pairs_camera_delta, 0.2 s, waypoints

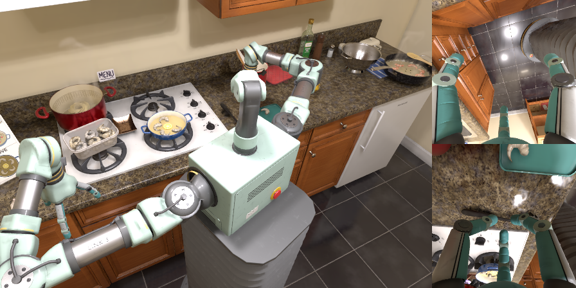R 147 -237 1526, -8 73 68, 1 68 -73, 27, tips 0 -22 146, 19 11 147, -19 11 147. L -428 193 899, -2 72 69, 74 -45 49, 142, tips 0 82 147, 71 -41 147, -71 -41 147. Base. Camera 1930, 2 -72 -69

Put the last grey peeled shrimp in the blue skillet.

R: position x=+65 y=-12 z=+21 rotation rx=+0.8 ry=+2.8 rz=-1.4 grip=+1 thumb thumb_x=+0 thumb_y=+1 thumb_z=+0 index index_x=+0 index_y=+0 index_z=+0 middle middle_x=+0 middle_y=+0 middle_z=+0 | L: position x=+0 y=+0 z=+0 | base forward=+0 left=+0 turn_left=+0.0
